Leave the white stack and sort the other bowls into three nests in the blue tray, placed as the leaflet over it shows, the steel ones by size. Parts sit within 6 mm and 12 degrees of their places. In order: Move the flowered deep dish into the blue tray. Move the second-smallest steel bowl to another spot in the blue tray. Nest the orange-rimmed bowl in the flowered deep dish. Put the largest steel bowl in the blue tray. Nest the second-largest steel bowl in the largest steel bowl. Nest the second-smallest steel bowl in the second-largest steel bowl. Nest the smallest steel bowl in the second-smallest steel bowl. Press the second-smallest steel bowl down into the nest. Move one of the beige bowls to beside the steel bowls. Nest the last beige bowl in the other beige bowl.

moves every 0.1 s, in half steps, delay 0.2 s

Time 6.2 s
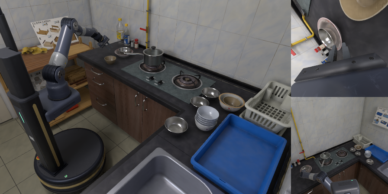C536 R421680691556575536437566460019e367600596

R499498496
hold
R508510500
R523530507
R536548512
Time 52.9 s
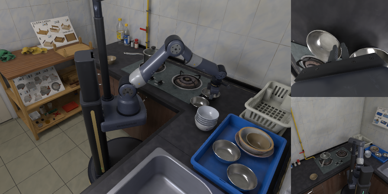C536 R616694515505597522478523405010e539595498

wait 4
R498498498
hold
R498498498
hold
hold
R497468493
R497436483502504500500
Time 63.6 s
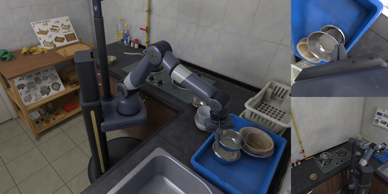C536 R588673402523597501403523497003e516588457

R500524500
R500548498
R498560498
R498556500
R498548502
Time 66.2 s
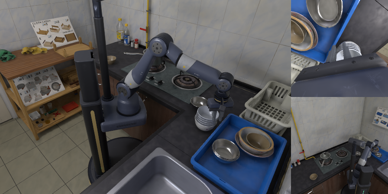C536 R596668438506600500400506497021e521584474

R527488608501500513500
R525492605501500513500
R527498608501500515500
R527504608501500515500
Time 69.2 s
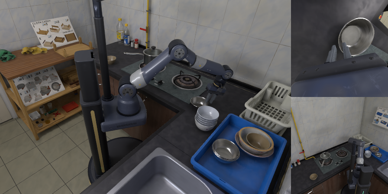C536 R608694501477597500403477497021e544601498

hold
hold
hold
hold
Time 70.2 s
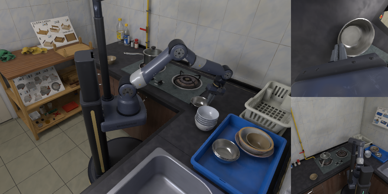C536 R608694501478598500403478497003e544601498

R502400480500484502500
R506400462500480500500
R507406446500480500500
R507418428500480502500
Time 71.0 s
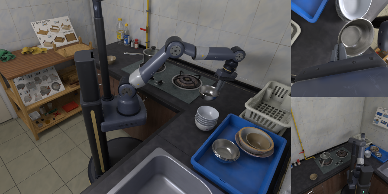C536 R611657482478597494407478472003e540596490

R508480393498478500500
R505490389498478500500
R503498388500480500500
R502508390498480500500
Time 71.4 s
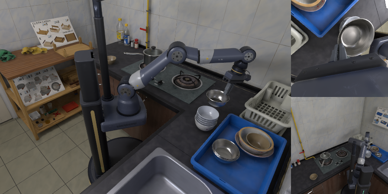C536 R614651459480598491412478457003e543601480

R500516394498478500500
R497526397498478500500
R496538399500480500500
R495552405500480500500
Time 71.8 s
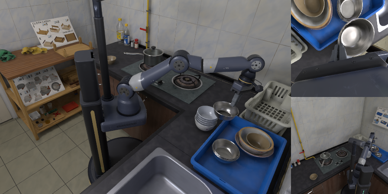C536 R614653438481598488419478445003e545607472

R493564417498480500500
R492566441498482500500
R493560466498486500500
R497534485498492500500
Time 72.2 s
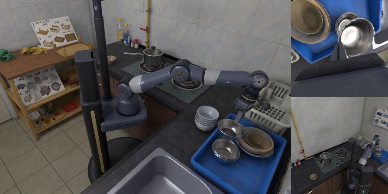C536 R614664417483598485429478434003e547614462

R498508498
hold
R497498504
hold
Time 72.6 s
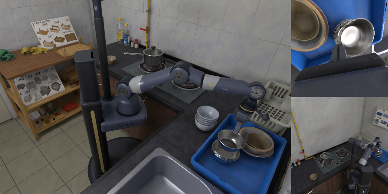C536 R613673412484597483433477429003e546614460

hold
hold
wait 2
R497496504
hold
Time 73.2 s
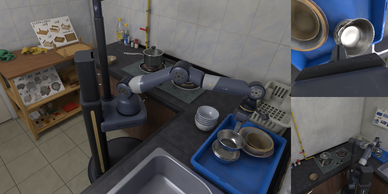C536 R613673413484597484433477429003e546614460

R498498502
hold
hold
R496522499
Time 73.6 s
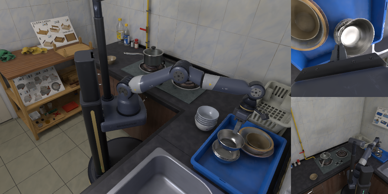C536 R613673413484597484433477429003e546614460

R496546499
R496556499
R498552502
R498542502
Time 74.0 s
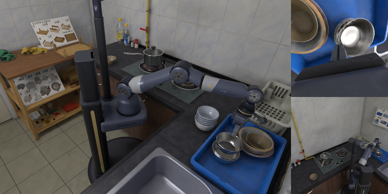C536 R612679413484597484433477429003e546614460

R498530502
R498516500
hold
hold
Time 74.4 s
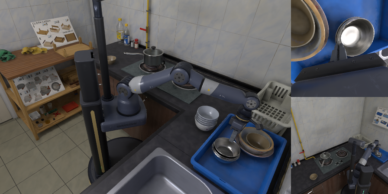C536 R612688413484597484433477429003e547615460

hold
R500498502500500500512
hold
R498498502
hold
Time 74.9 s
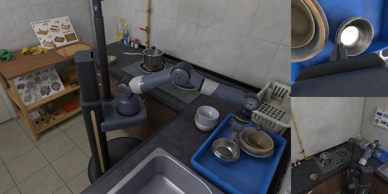C536 R613688413484597484433477429011e547616460

hold
hold
R503476505500494500500
R510454510500486500500
R513456515498476502500
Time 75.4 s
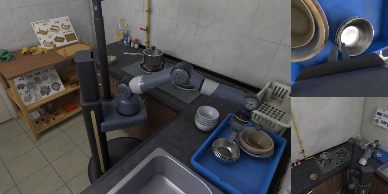C536 R612688413484597484434477429015e547616460

R516468513496466501500
R516476513495462503500
R516476513495462503500
R518478514496462501500
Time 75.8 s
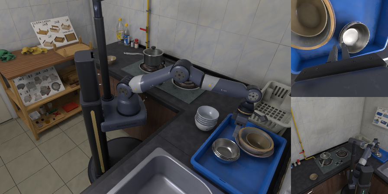C536 R616680416487597479450475417015e547613462

R518478514496462501500
R519480516494462501500
R519480518494462501500
R519480516496462499500
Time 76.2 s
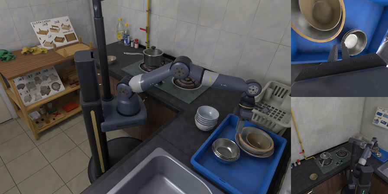C536 R620675419493596473476472407015e546611466

R521480517496462499500
R521482519494460499500
R521482519494462499500
R521484519496462499500
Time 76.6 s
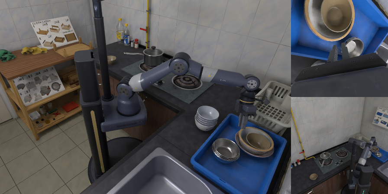C536 R626671423503595468507468406015e545606470

R523486519496462499500
R525486519495462497500
R522488521495464497500
R519492518496468497500
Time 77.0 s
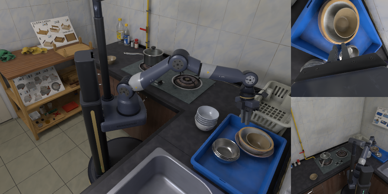C536 R630668426511594467530465411015e544604472

R517494516498474498500
R509496508498484500500
hold
R498498502
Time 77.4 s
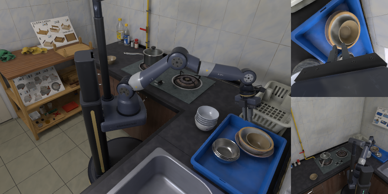C536 R635667430520592468549462422015e542602474

hold
R500504498
R504528489
R508556479
R514572474
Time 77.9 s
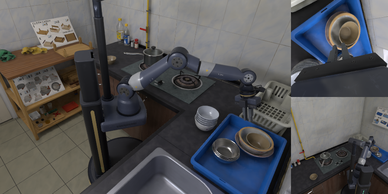C536 R635668430520592467549462422015e543602474

R514574472
R511562478
R508542483500502498500
R504520493
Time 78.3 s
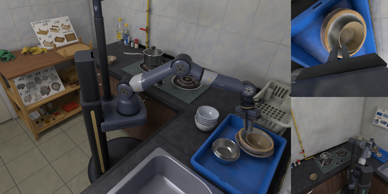C536 R638684424520593468549462422015e547610471

hold
hold
R498498502500498500484
hold
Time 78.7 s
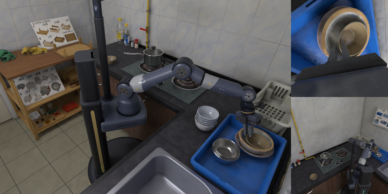C536 R639688423520592468548462421015e549614469

R498498500500500500500
hold
hold
hold
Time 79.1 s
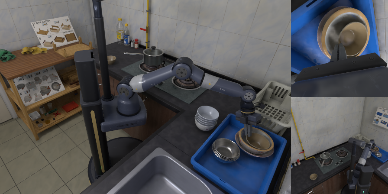C536 R639688423520592468549462421002e549613469

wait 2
R492470509
R487442514
R483418513
R475418501500498500500
R461430469500494500500
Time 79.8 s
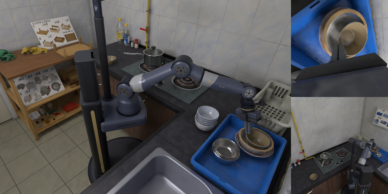C536 R638682424520593468549462421002e547610470

R446452436500490500500
R440464416498488500500
R438470416498488498500
R436476413498488500500
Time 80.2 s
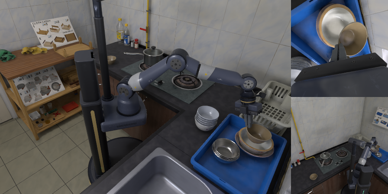C536 R630668418521593469552463423002e540602468

R436482413498490500500
R438494414500490500500
R438504414498488500500
R440518414498488500500
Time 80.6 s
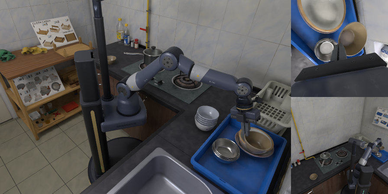C536 R617664399524592471559462429002e531597461

R443530421498490500500
R451538433500490500500
R463536451500492500500
R481522476498496500500
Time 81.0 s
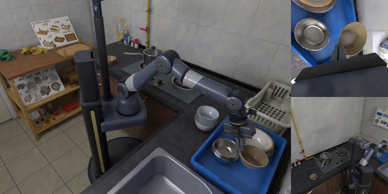C536 R604667381527592473565462434002e525597451

hold
hold
R500496502
R500502500
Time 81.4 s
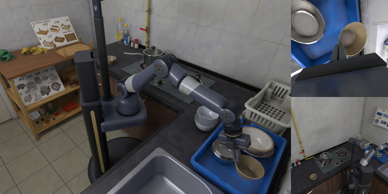C536 R599673374528592474567462437002e524599447

R500528500
R502556500500500498500
R502572500
R502572500
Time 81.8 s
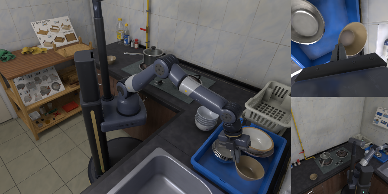C536 R600675374528592474567462437002e525600447

R500558500
R500538502
R498518502
hold
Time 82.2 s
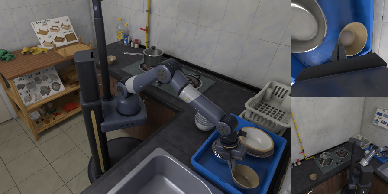C536 R600691373528592474567462437002e527605444

hold
R498502502500500500512
hold
hold
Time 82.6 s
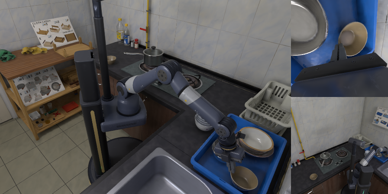C536 R600693373529592474567461437002e528605444

hold
hold
hold
R492470511500500500505
R485442521502500502500
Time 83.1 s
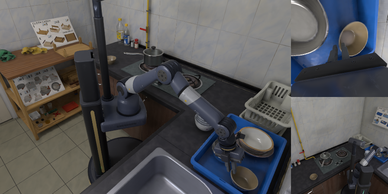C536 R600693374529592474567461437014e528606444

R483422541504500503500
R485420560505502505500
R482422578505504505500
R480434588505502505500
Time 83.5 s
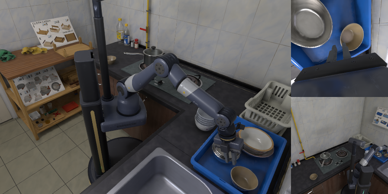C536 R597681380527593475567463436019e524599448

R478444597505502505500
R475452601507502508500
R473458603507502508500
R471462602507502506500
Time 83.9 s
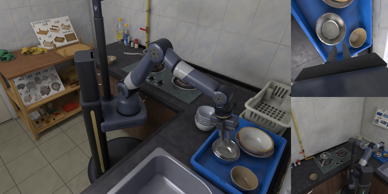C536 R593667399523595478567468433019e517587461

R470466604507502506500
R468470606507504508500
R468474606505504505500
R466476605507502506500
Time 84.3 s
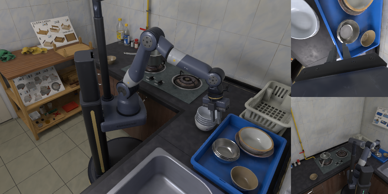C536 R586659424518597482567474430019e506576476

R462476604507502506500
R462478602507502506500
R460480604507502506500
R460482604507502508500
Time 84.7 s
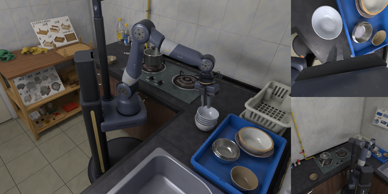C536 R580654444515598485567479429019e498572484

R458484604507502508500
R456486603507502506500
R454486603507502506500
R454486603507502506500
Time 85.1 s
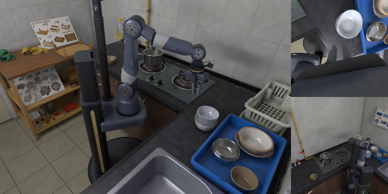C536 R571650466510599488566484427019e487570492

R452488602509502506500
R451488600509502506500
R449490600507504506500
R449490600507504506500
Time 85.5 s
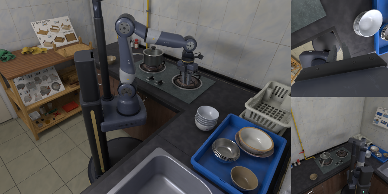C536 R560647488507600493566490425019e475569495

R446492601509502506500
R445492599509502506500
R443492596507502506500
R441494598507502508500
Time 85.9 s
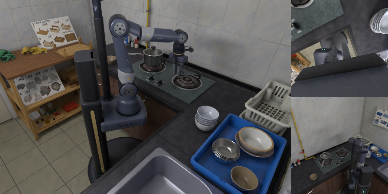C536 R549645510503600497564496423019e467569493

R441494598509502506500
R441494596509502506500
R437494595509502506500
R437496595507502506500
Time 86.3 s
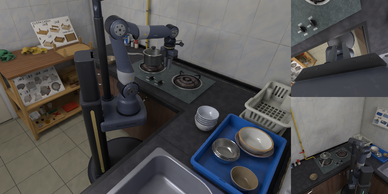C536 R536644531500600501563501422019e464570489

R435498595509502508500
R433498594509502508500
R432498592509504506500
R432500590507504506500
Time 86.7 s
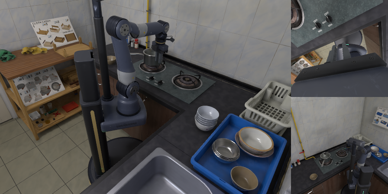C536 R520643553495600506561508421019e468570487

R430500592507502506500
R428502591509502506500
R428502589509502506500
R427504587509502508500
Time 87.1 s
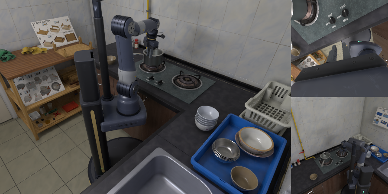C536 R507643570493599510560512421019e473569490

R425506586509502508500
R425506585507502506500
R423508584507504506500
R421510584509504506500
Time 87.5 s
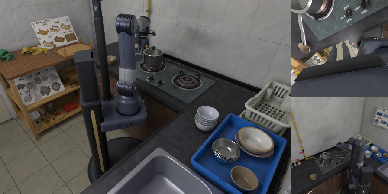C536 R491645589489598515558518420019e476569498

R422512580509502506500
R420512579507502506500
R418516579507502506500
R419520577509502506500
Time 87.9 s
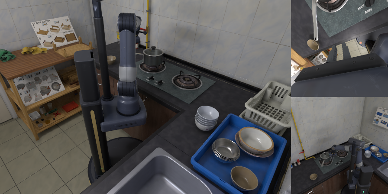C536 R474647606486597520555524420019e477570510

R419522575509502506500
R417526575509502506500
R417534573507504506500
R420540569507504506500
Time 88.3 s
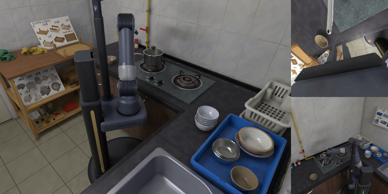C536 R457651623484596525553530421019e473574524

R425550564509502506500
R431558559509502506500
R446564546507502506500
R463560531505502503500
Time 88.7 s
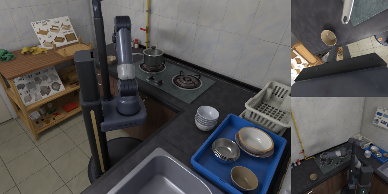C536 R440661637481594530550535421019e467580538

R480536516
R495512505
R502500500502500502500
hold
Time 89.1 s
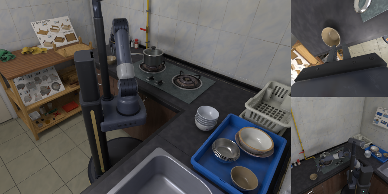C536 R433671643480593532549538422019e463586546

hold
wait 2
R503500496
hold
R503498496
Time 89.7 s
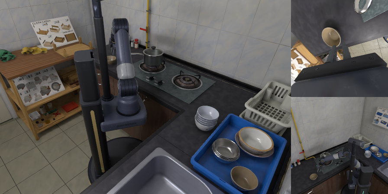C536 R433671643479592533549539422019e463586546

R502498498
hold
hold
R496528509
R490560520500500498500
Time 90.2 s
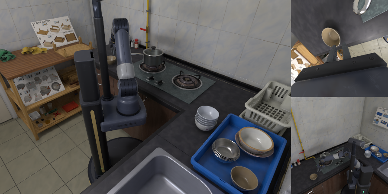C536 R433671643479592533549539422019e463586546

R484582527
R484582529
R487568524
R491544514
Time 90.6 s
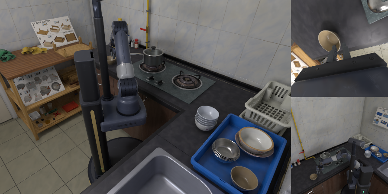C536 R431685647480592532549538422019e461591553

R495522505
hold
hold
R502498498500500500480
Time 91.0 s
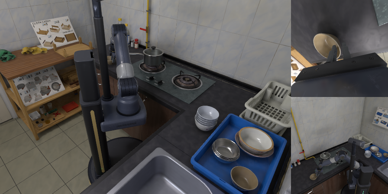C536 R429694651480592533549538422019e459598559

hold
hold
hold
hold
